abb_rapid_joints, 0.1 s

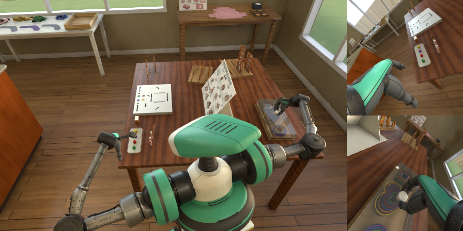R joints 120 104 -101 70 98 -58 -13, 408 -727 85, 5 8 -100, 93 -38 2, 24, tips 16 27 124, 24 66 126, 6 65 125, -10 43 56, -22 42 51. L joints 116 96 -77 136 86 -79 37, 421 302 198, 0 0 -100, -100 8 0, 96, tips 16 11 123, 23 -102 125, 6 -105 125, -10 -40 66, -21 -39 60. Torso joints 164. Base. Camera -302 279 1033, 69 -26 -68, -38 -92 -3
T_ROB_R: MoveAbsJ [120.3,103.6,-100.8,69.9,97.7,-57.8,-13.0], vmax, fine, tool0;
T_ROB_R: g_MoveTo 24.0;
T_ROB_R: Set_thumb [15.6,26.5,124.2];
T_ROB_R: Set_index [24.1,66.1,125.7];
T_ROB_R: Set_middle [6.4,64.8,125.4];
T_ROB_R: Set_ring [-10.4,42.6,56.1];
T_ROB_R: Set_little [-21.9,41.7,51.1];
T_ROB_L: MoveAbsJ [115.8,95.8,-76.7,135.7,85.9,-78.9,36.9], vmax, fine, tool0;
T_ROB_L: g_MoveTo 96.0;
T_ROB_L: Set_thumb [15.5,11.0,123.4];
T_ROB_L: Set_index [23.2,-102.5,125.4];
T_ROB_L: Set_middle [5.9,-104.7,125.3];
T_ROB_L: Set_ring [-9.7,-40.1,65.6];
T_ROB_L: Set_little [-21.4,-39.1,59.5];
Set_torso [164.3];
Set_base [0.0,0.0,0.0];

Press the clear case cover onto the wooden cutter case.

T_ROB_R: MoveAbsJ [120.1,103.9,-101.0,70.6,97.7,-57.2,-12.6], vmax, fine, tool0;
T_ROB_R: g_MoveTo 9.3;
T_ROB_R: Set_thumb [17.0,42.5,119.7];
T_ROB_R: Set_index [22.1,57.3,122.9];
T_ROB_R: Set_middle [6.2,57.6,122.9];
T_ROB_R: Set_ring [-10.6,42.8,55.8];
T_ROB_R: Set_little [-21.5,41.7,51.1];
T_ROB_L: MoveAbsJ [115.7,95.9,-76.7,135.7,86.0,-78.8,36.8], vmax, fine, tool0;
T_ROB_L: Set_thumb [15.5,11.0,123.5];
T_ROB_L: Set_index [23.8,-103.5,125.2];
T_ROB_L: Set_middle [6.3,-104.9,125.2];
T_ROB_L: Set_ring [-9.7,-40.0,65.5];
T_ROB_L: Set_little [-21.1,-39.3,59.3];
Set_base [0.0,0.1,0.0];
